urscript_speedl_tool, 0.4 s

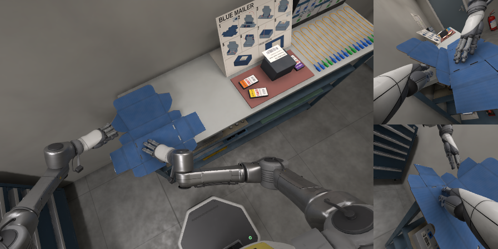R -175 924 187, -5 100 2, -86 -5 51, 39, tips 31 105 100, 29 155 105, 4 167 108, -19 156 106. L -425 867 256, 13 98 15, -67 20 -71, 38, tips 30 -105 101, 26 -153 108, 5 -166 110, -19 -157 105. Base. Camera 1786, -6 93 36, 100 7 0

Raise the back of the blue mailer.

speedl(in_tool([0.000, 0.000, 0.000, 0.00, 0.00, 0.00]), a=5) # right
rq_move(158) # right
set_thumb([-0.001, -0.002, 0.003]) # right
set_index([-0.001, 0.000, -0.003]) # right
set_middle([0.003, -0.004, 0.004]) # right
set_ring([-0.001, 0.001, -0.004]) # right
speedl(in_tool([0.085, 0.023, -0.032, -0.17, 0.07, 0.38]), a=5) # left
rq_move(157) # left
set_thumb([0.000, 0.000, 0.000]) # left
set_index([0.005, -0.001, -0.004]) # left
set_middle([0.000, 0.000, 0.000]) # left
set_ring([0.000, 0.000, 0.000]) # left
set_base([0.000, 0.000, 0.000])
